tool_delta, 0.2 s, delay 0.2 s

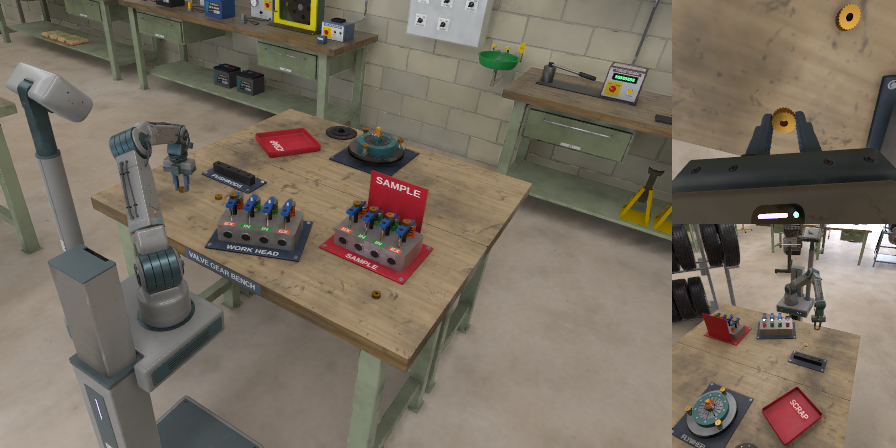R -536 989 1700, 0 100 -1, 99 0 -15, 28. Base. Camera 2050, 3 55 83, 100 -6 0

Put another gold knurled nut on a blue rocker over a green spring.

R471585456500500500488 B500500500
